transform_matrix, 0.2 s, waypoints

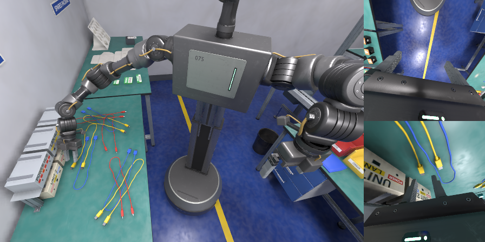R 477 -630 60, 44 11 -89, -22 97 0, 37. L 402 292 452, 0 0 -100, -48 88 0, 110. Camera 735 75 883, -67 -21 -71, -35 93 5
right matrix: -0.867 -0.224 0.444 0.477 -0.197 0.975 0.106 -0.630 -0.457 0.005 -0.889 0.060; gripper: 0.037
left matrix: -0.877 -0.480 0.002 0.402 -0.480 0.877 0.000 0.292 -0.002 -0.001 -1.000 0.452; gripper: 0.110

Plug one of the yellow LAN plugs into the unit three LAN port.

right matrix: -0.850 -0.224 0.477 0.476 -0.193 0.975 0.114 -0.629 -0.490 0.004 -0.872 0.061
left matrix: -0.877 -0.480 0.003 0.402 -0.480 0.877 0.000 0.292 -0.002 -0.001 -1.000 0.452
